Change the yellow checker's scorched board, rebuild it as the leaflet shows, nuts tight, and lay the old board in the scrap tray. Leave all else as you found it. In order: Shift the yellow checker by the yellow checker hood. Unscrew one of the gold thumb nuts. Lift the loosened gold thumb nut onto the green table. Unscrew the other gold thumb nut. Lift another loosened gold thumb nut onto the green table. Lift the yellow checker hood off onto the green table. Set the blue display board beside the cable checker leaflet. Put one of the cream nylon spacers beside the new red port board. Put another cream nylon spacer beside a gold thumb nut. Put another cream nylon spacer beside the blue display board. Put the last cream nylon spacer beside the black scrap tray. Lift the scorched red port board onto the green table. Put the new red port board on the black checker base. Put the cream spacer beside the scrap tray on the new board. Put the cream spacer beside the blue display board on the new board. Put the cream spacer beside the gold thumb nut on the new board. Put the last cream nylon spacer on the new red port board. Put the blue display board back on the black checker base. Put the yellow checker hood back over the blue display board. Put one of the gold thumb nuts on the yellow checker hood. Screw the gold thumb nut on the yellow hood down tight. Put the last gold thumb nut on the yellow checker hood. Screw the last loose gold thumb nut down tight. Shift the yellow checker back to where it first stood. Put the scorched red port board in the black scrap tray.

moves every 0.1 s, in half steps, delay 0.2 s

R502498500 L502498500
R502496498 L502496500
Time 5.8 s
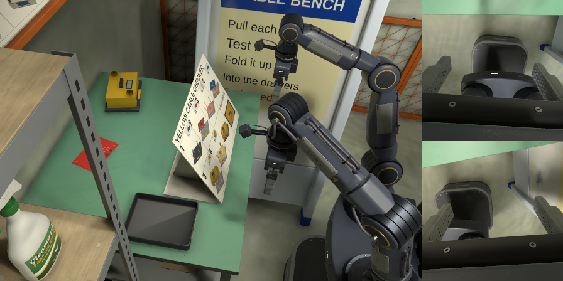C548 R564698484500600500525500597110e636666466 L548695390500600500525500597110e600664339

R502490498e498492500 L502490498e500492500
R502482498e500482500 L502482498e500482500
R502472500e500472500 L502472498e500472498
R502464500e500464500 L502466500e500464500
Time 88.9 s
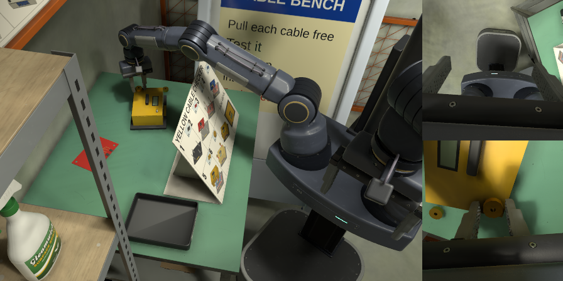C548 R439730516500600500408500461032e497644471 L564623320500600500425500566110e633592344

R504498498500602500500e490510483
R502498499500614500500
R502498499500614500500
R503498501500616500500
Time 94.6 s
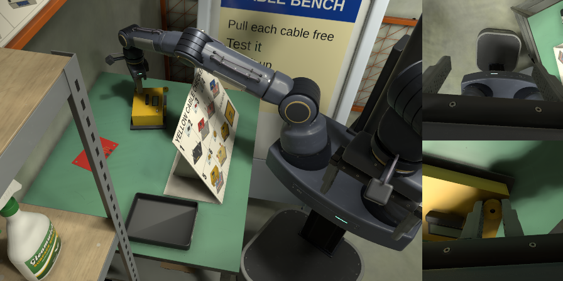C548 R439730516500600500442500582023e495646467 L564623320500600500425500566110e633592344

R503498501500386500500e505498506
R503498501500386500500
R503498501500386500500
R503496501500408500500
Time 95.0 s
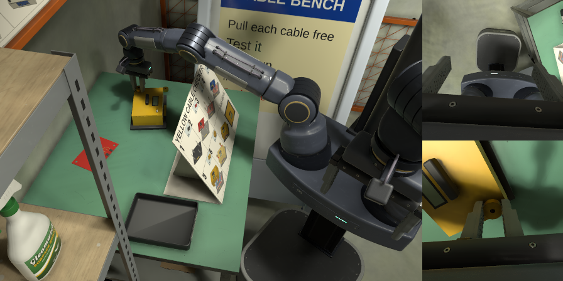C548 R439730516500600500401500512023e496645468 L564623320500600500425500566110e633592344

R503498501500454500500
R503498501500486500500
hold
hold
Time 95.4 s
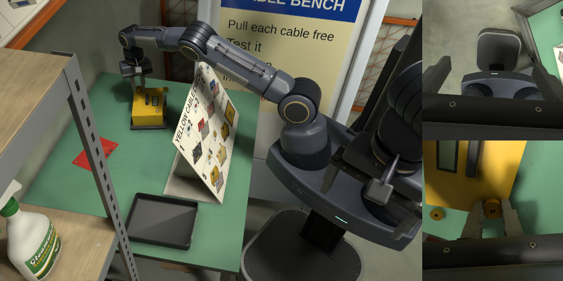C548 R439730516500600500408500461023e497644470 L564623320500600500425500566110e633592344

R503498501500500500510
R503498501500500500509
hold
hold
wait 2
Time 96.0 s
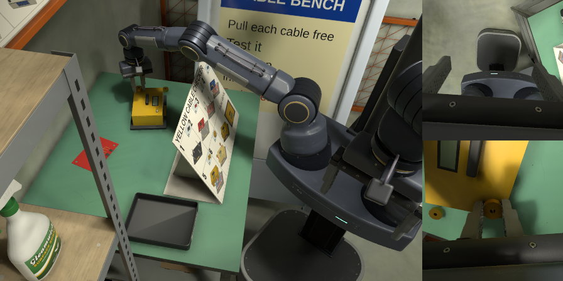C548 R439730516500600500408500461032e497644470 L563623320500600500425500566110e633592344

R504496498500526500500
R504496498500570500500
R503498501500602500500
R503498501500614500500
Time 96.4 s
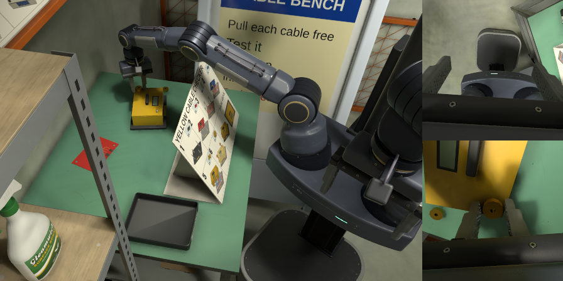C548 R439730516500600500404500473032e497644469 L564623320500600500425500566110e633592344

R502498499500614500500e490512485
R502498499501616502500
R502498499501616502500
R504498500500618500500
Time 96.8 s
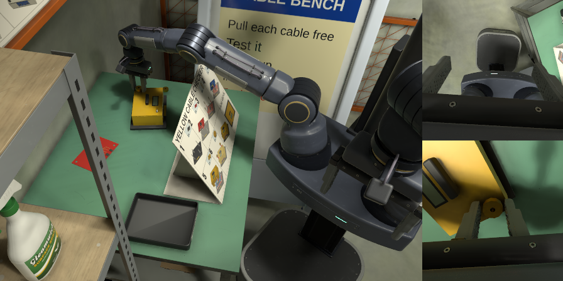C548 R439730516500600500414500551032e495646467 L564623320500600500425500566110e633592344

R504498498500614500500
R503498501500614500500
R503498501500614500500e494516492
R503498501500616500500
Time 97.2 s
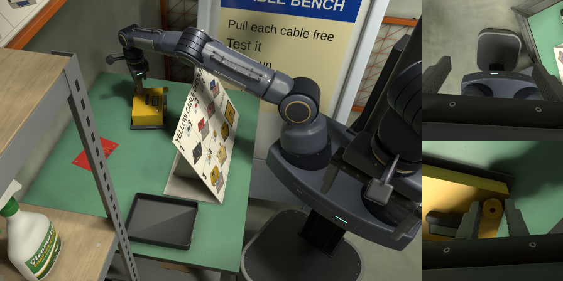C548 R439730516500600501481500598032e494647465 L564623320500600500425500566110e633592344

R504498498500616500500
R504496498501614502500
R503498501501616502500
R503498501500616500500e496514491
